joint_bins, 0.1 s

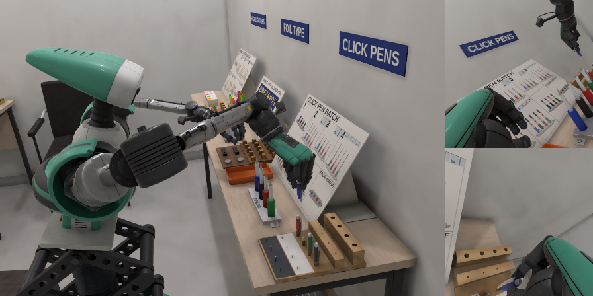R joints 148 47 -121 105 77 -89 96, 580 -257 982, 4 -5 -100, 71 -70 6, 1, tips 15 32 124, 16 53 126, 7 44 64, -10 42 57, -22 42 52. L joints 101 96 -93 130 152 -13 -63, 502 195 939, 44 -52 -74, -56 49 -67, 8, tips 15 -35 125, 21 -58 125, 4 -59 126, -12 -59 122, -28 -61 110. Torso joints 141. Base. Camera 300 -1034 1446, 11 91 -40, 98 -16 -8

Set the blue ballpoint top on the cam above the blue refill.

128 128 131 130 129 131 121 0 128 128 128 128 128 128 128 128 128 128 128 128 128 128 128 128 128 128 128 128 128 128 22 128 128 128 128 128 128 128 128 128 128 128 128 128 128 128 128 128 128 128
